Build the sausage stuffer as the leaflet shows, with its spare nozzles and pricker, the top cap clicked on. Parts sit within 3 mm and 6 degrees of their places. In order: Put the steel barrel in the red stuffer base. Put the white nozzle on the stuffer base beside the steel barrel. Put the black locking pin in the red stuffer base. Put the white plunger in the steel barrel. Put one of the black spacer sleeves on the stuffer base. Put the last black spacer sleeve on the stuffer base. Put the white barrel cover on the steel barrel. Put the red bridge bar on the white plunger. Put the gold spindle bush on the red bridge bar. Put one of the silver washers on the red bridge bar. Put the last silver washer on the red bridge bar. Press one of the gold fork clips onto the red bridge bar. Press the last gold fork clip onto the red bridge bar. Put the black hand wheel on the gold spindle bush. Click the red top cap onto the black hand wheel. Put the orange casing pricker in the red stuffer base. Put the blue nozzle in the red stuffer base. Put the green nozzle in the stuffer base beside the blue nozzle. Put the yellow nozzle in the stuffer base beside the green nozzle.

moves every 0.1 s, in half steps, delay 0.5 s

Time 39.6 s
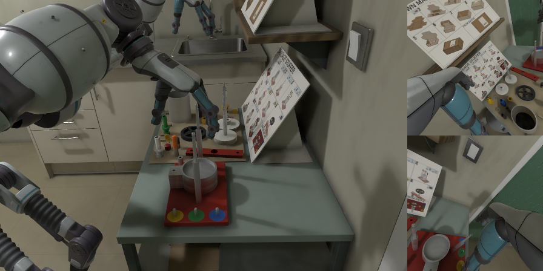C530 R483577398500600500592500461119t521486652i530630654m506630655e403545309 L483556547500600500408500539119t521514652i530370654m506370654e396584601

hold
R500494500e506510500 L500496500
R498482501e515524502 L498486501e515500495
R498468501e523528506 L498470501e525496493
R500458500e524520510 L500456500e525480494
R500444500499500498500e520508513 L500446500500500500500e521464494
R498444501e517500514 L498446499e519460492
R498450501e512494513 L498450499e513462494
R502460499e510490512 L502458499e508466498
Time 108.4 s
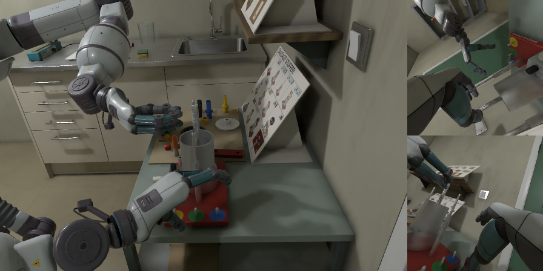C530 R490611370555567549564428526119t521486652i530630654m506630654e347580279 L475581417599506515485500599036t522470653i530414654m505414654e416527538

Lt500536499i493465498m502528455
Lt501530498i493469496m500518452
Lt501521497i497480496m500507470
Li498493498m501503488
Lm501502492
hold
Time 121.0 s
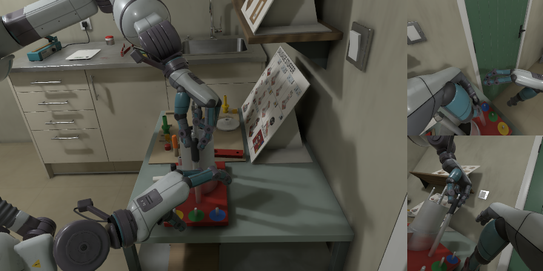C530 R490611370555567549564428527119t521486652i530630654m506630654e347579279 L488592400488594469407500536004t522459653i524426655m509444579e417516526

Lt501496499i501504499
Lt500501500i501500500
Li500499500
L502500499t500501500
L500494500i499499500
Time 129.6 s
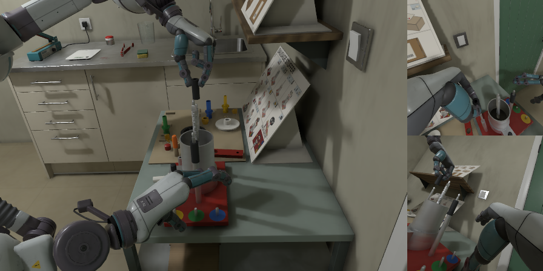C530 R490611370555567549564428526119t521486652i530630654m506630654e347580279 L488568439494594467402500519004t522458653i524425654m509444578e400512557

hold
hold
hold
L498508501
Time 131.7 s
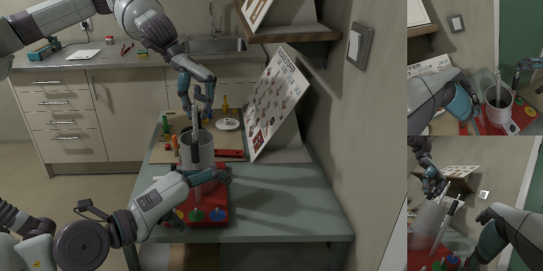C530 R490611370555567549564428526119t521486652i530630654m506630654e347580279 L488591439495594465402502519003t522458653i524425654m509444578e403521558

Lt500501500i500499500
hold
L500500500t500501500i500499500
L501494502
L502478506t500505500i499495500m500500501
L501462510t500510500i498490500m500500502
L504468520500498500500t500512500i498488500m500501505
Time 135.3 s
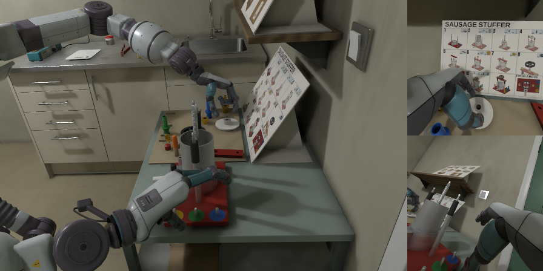C530 R490611370555567549564428526119t521486652i530630654m506630654e347580279 L511628509517585451406500467031t521478653i522407655m508446592e384548585

Lt499502500i500501500
Lt499497499i501507498m500500499
Lt500491497i502514496m500501496
Lt501485495i503517494
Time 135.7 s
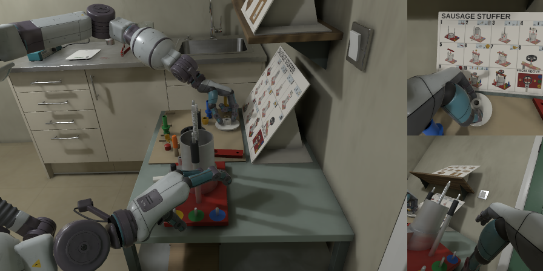C530 R490610370555567549564428526119t521486652i530630654m506630654e347579279 L511632508518585450406500467014t522466653i523419655m508446592e385549584

Lm500500496
Lt501483496i503517495m500500496
Lt500483496m500500496
Lt500484496m500500496
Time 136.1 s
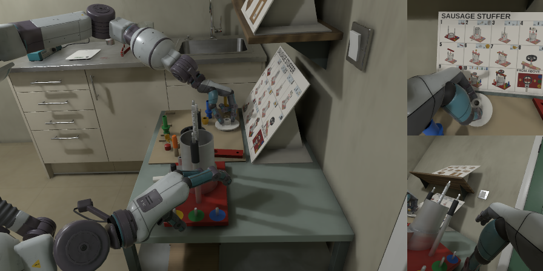C530 R490611370555567549564428526119t521486652i530630654m506630654e347579279 L512632508517585450406500467010t523464653i524422655m508446591e385549584

Lm500500496
L500500500
L499486498m500500496
L498466492
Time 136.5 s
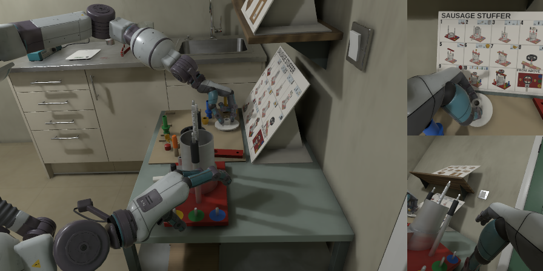C530 R490611370555567549564428526119t521486652i530630654m506630654e347579279 L512632508517585450406500467008t523463652i524423655m508446586e385549584

L492444473500504500500t501490498i501512497m500499497
L486432454498506501500t502495499i500507498e501470498
L481422437498508501500t502493498i500509497m500498499e506460492
L479420431500510500500t502490498i501511497e504458493
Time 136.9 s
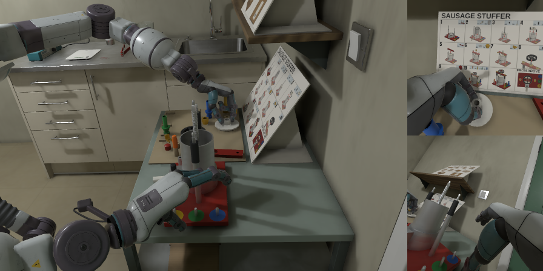C530 R490611370555567549564428526119t521486652i530630654m506630654e347579279 L511632508517585450406500467008t522463652i524423655m509446582e385549584

L480414427500512500500t502487497i502512497e508462491
L478420427498512501500t502485496i502514496e509466487
L480418427498512501500t503484496i503516495e510462484
L480420427498514501500t503483495i503517494e513464481
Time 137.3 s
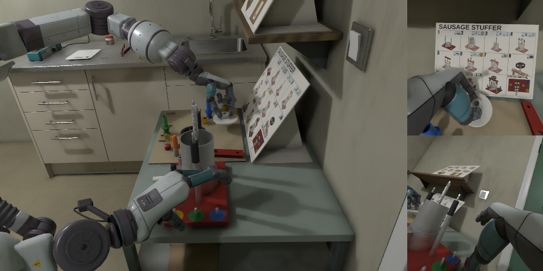C530 R490611370555567549564428527119t521486652i530630654m506630654e347580279 L509619500516585449405500470010t522464653i523423655m509445579e385543584

L480420427499518502500t503482495i503519494e515464479
L482418426498520501500e516464476
L480422425501520502500e517464474
L480422425501520502500e519466471
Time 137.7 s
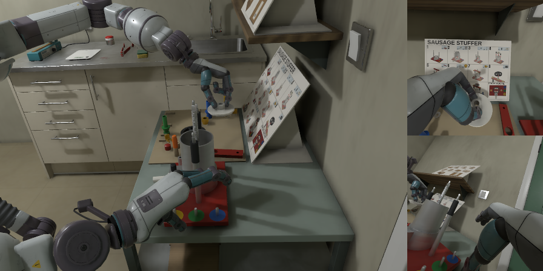C530 R490611370555567549564428527119t521486652i530630654m506630654e347580279 L505602485512584448402500478010t522464653i524423655m509444578e387536582

L482420420500518500500e520466469
L480430420500516500500e525470463
L480432412500516500500e524468462
L479438408500516500500e528466454
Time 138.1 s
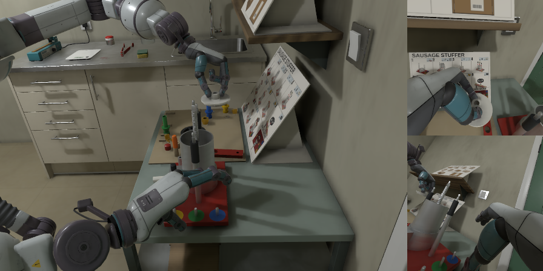C530 R490611370555567549564428527119t521486652i530630654m506630654e347580279 L500586470504584446400499491010t522464653i524423655m509444578e390528577

L478450404500514500500e531470449
L476458401500514500500e531470445
L476468399502514499500
L476472401502514499500
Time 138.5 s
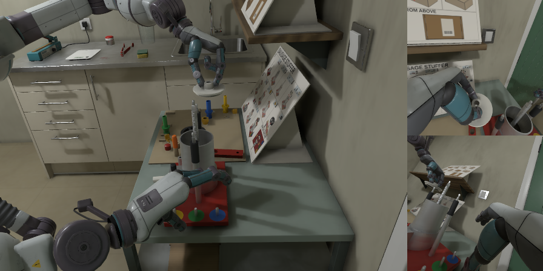C530 R490611370555567549564428527119t521486652i530630654m506630654e347579279 L496571453498584447400499503010t522464653i524423655m509444578e395521569

L480484418502512499500
L487496443499508498500e519492465
L493512471
L498522492
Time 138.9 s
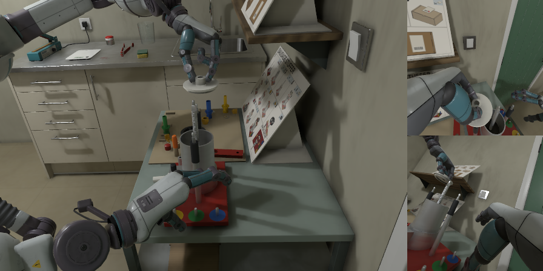C530 R490611370555567549564428526119t521486652i530630654m506630654e347580279 L491562433493585448401499513010t522464653i524423655m509444578e401515558

L499522502
hold
L500500500
hold
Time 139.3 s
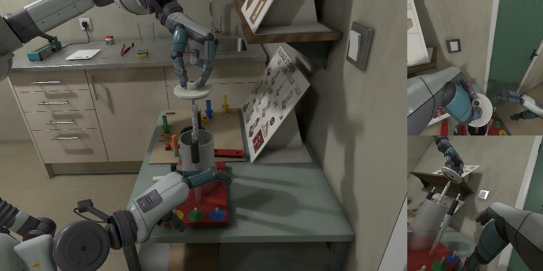C530 R490611370555567549564428526119t521486652i530630654m506630654e347579279 L488560420490585449402500519010t522464653i524423655m509444578e406514550

hold
hold
hold
hold
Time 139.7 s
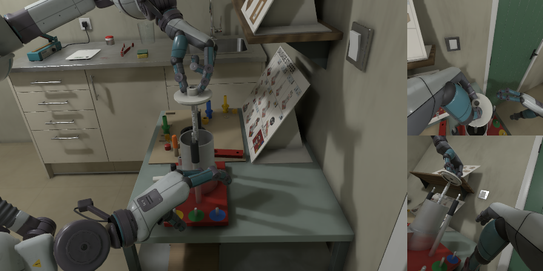C530 R490611370555567549564428527119t521486652i530630654m506630654e347579279 L488563420490585449402500519010t522464653i524423655m509444578e406515551

L500508500498500501500
L499518502
L499526502498500501500
L501526502
L500528500e502510501
L500524500e501506502
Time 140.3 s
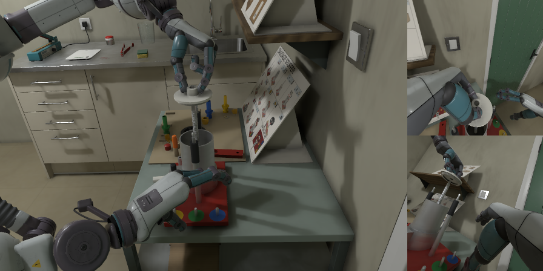C530 R490611370555567549564428526119t521486652i530630654m506630654e347579279 L488563420490585449402500519010t522464653i524423655m509444578e406515551

L500518500e501506502
L500512500e502504499
L500508500
hold
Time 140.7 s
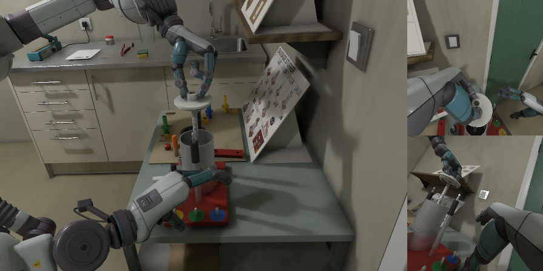C530 R490611370555567549564428527119t521486652i530630654m506630654e347579279 L488568420490585448402500519010t522464653i524423655m509444578e406518552

hold
hold
hold
L500520500
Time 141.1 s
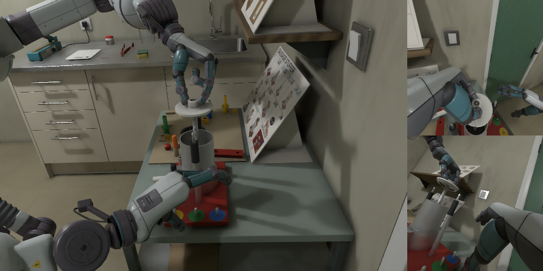C530 R490611370555567549564428526119t521486652i530630654m506630654e347579279 L488572420490585448402500519010t522464653i524423655m509444578e407519552

L500544500
L500566500e506522500
L502568499e508522498
L500560500e508522498
L499546498
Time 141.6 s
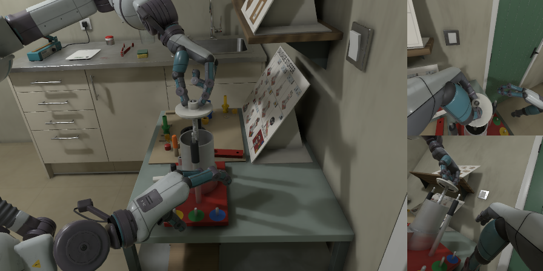C530 R490611370555567549564428526119t521486652i530630654m506630654e347579279 L488573420490585448402500519010t522464653i524423655m509444578e407519552

L500528500t503487497i502512497
Lt503492498i501507498
Lt503490498i501509498
Lt502488497i501512497
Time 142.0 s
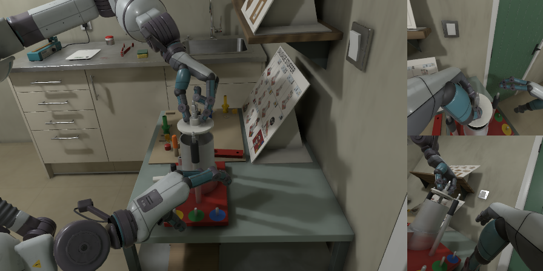C530 R490611370555567549564428526119t521486652i530630654m506630654e347579279 L488586420490585448402500519010t522464653i524423655m509444578e409524551

Lt502486497i502514496
Lt502484496i503516495
Lt502482495i503517494
Li503518494
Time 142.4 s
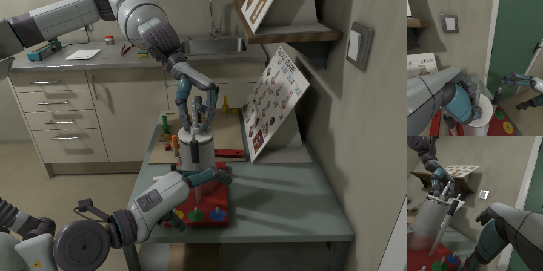C530 R490611370555567549564428527119t521486652i530630654m506630654e347579279 L488590420490585448402500519010t524464653i523423655m509444578e409526551

Lt502481495
L498502501499500496500
L498506501500500494500
L500512500
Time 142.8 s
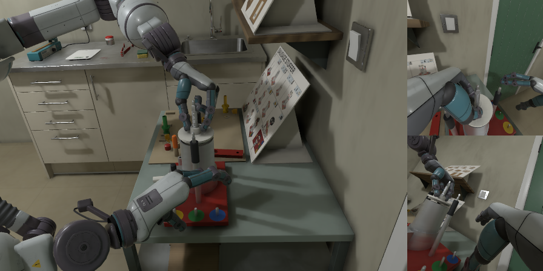C530 R490611370555567549564428526119t521486652i530630654m506630654e347579279 L488590420490585448402500519010t524464653i524423655m509444578e409526551

L502514499499500498500
L500512500
hold
hold
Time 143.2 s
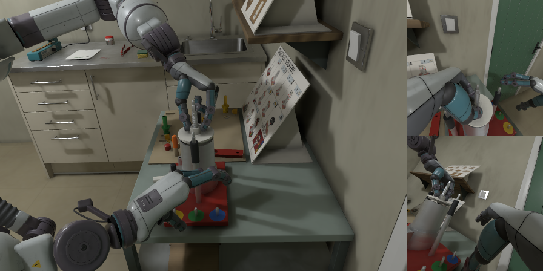C530 R490611370555567549564428526119t521486652i530630654m506630654e347579279 L488590420492585448402502519010t523464653i524423655m509444578e409527552

hold
hold
Lt501491498i501509498
L502502499t500499500i500501500
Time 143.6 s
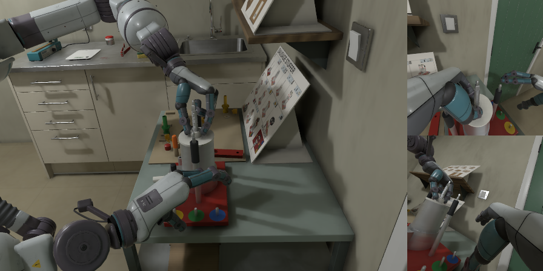C530 R490611370555567549564428527119t521486652i530630654m506630654e347579279 L488593420492585447402503519010t523464653i524423655m509444578e409528552

Lt500501500i500499500
L500500500
L500498500t500501500i500499500
L501494502
L501476510t500505499i499495499m500500501e492482507
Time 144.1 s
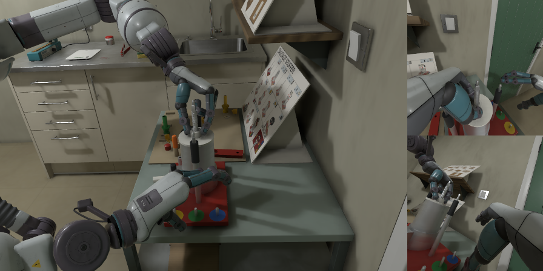C530 R490611370555567549564428526119t521486652i530630654m506630654e347579279 L488593420492585447402503519011t523464653i523423655m509444578e409528552

L502456520502502499500t499509499i499491499m500499504
L499446532506512498500t499511500i499488500m500502508
L496450541510522497500t499511500i499488500m500502510
L497460547513532496500i499491500m500502509
